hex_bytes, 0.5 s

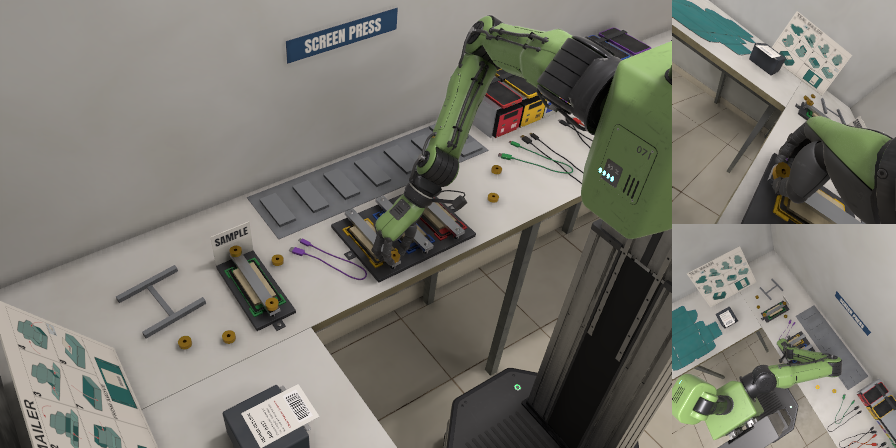R 123 1077 998, -1 100 -1, -85 -2 -53, 17, tips 14 30 124, 23 61 125, 5 63 125, -10 43 56. Base. Camera 1128, 0 70 71, 100 1 0

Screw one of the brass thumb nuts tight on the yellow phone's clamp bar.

7F78087F784A809C8FF91800800800800800800800800800800800800800800800
